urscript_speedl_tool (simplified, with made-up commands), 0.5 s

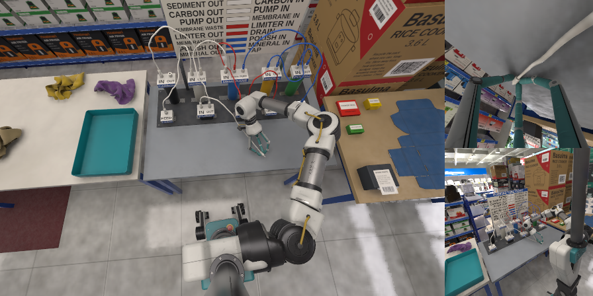R 220 970 347, 39 76 -51, 80 0 60, 11, tips 0 -19 199, 4 5 196, -9 5 197. Base. Camera 1741, 0 93 36, 100 0 0

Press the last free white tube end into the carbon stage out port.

speedl(in_tool([0.000, -0.001, -0.001, 0.00, 0.00, 0.00]), a=5)
rq_move(200)
set_thumb([0.000, -0.006, 0.000])
set_index([0.045, 0.019, 0.008])
set_middle([-0.018, 0.011, 0.003])
set_base([0.000, 0.000, 0.000])
